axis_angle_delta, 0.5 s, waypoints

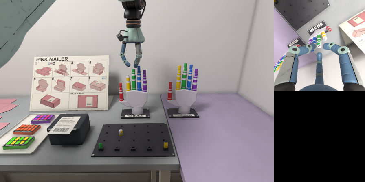R 591 106 254, -2 3 -100, 54 84 2, 25, tips 0 -20 146, 18 10 146, -17 10 146. Base. Camera -16 -276 400, 80 48 -36, 51 -86 -3

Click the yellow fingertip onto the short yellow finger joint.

position: -6.6 -2.7 -1.3; rotation: -0.03 -0.04 1.00 14.2; gripper: 2.5; thumb: 0.0 -0.1 0.0; index: 0.0 0.0 0.0; middle: 0.0 0.0 0.0
base: 0.0 0.0 0.0
